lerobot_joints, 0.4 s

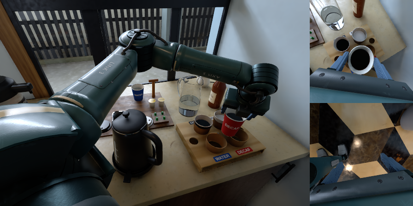R joints 3 36 -88 48 -160 13 -112, 91 -360 488, 0 -1 -100, 2 -100 1, 110. L joints 101 27 -104 93 -110 78 88, 578 127 1081, 47 16 -87, 33 -95 0, 74. Torso joints 478. Base. Head 44 37. Camera 92 61 1421, 58 56 -60, 69 -72 0
{"right_j1.pos": 3.3, "right_j2.pos": 36.5, "right_j3.pos": -87.8, "right_j4.pos": 48.1, "right_j5.pos": -160.1, "right_j6.pos": 13.3, "right_j7.pos": -112.4, "right_grip.pos": 100, "left_j1.pos": 101.5, "left_j2.pos": 26.9, "left_j3.pos": -103.9, "left_j4.pos": 92.7, "left_j5.pos": -110.3, "left_j6.pos": 78.4, "left_j7.pos": 88.4, "left_grip.pos": 67, "t1.pos": 478.3, "forward.pos": 0.0, "left.pos": 0.0, "turn_left.pos": 0.0, "pan.pos": 44.0, "tilt.pos": 36.6}

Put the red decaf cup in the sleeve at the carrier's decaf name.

{"right_j1.pos": 3.3, "right_j2.pos": 36.4, "right_j3.pos": -87.9, "right_j4.pos": 47.9, "right_j5.pos": -160.0, "right_j6.pos": 13.2, "right_j7.pos": -112.4, "right_grip.pos": 100, "left_j1.pos": 100.9, "left_j2.pos": 25.3, "left_j3.pos": -103.8, "left_j4.pos": 89.8, "left_j5.pos": -110.2, "left_j6.pos": 77.8, "left_j7.pos": 87.2, "left_grip.pos": 65, "t1.pos": 478.4, "forward.pos": 0.0, "left.pos": -0.2, "turn_left.pos": 0.0, "pan.pos": 43.9, "tilt.pos": 36.6}
